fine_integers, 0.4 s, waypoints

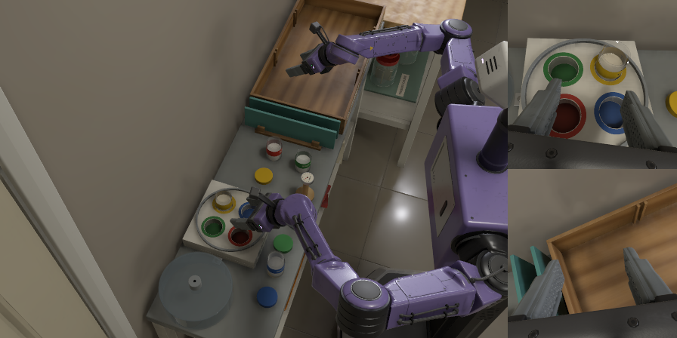R 487 -489 186, 63 -37 -68, -50 -86 0, 70. L 602 6 114, 68 -34 -65, -45 -89 0, 70. Camera 490 764 1395, 6 -57 -82, -100 -10 -1
48713,-48868,18574,26146,-7065,11322,7000,60161,565,11359,26211,-6208,12065,6961

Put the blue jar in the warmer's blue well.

48695,-48866,18588,26140,-7069,11319,7000,49006,12314,10258,26492,-6273,11622,6961
